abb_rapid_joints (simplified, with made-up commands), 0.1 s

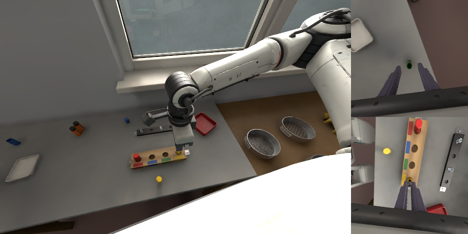R joints 103 32 -106 124 -86 76 7, 337 -97 80, 0 0 -100, 99 -12 0, 10. L joints 90 86 -96 65 -88 85 -132, 362 676 65, 0 0 -100, -93 36 0, 50. Torso joints 327. Base. Camera 144 -23 493, 62 -19 -76, -30 -95 0
T_ROB_R: MoveAbsJ [103.4,31.8,-106.4,124.0,-85.5,76.0,7.0], v10, fine, tool0;
T_ROB_R: g_MoveTo 9.8;
T_ROB_L: MoveAbsJ [90.4,86.3,-96.2,65.3,-87.7,84.7,-132.4], v10, fine, tool0;
T_ROB_L: g_MoveTo 50.3;
Set_torso [327.4];
Set_base [0.0,0.0,0.0];

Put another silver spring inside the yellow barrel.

T_ROB_R: MoveAbsJ [103.0,31.7,-106.7,123.9,-86.0,75.8,7.1], v20, fine, tool0;
T_ROB_R: g_MoveTo 7.8;
T_ROB_L: MoveAbsJ [89.2,86.2,-96.7,65.4,-87.0,83.2,-133.3], v50, fine, tool0;
Set_base [-0.1,0.0,0.0];
